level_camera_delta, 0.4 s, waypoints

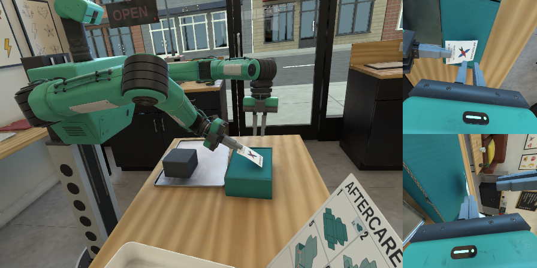R 93 383 767, 80 45 -40, 44 -89 -12, 0. L 164 328 759, -10 98 -15, 96 6 -26, 14. Base. Camera 525, -4 38 92, 99 11 0

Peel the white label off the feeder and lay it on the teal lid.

R510505500500501500499 L500500500500500500500 B500500500
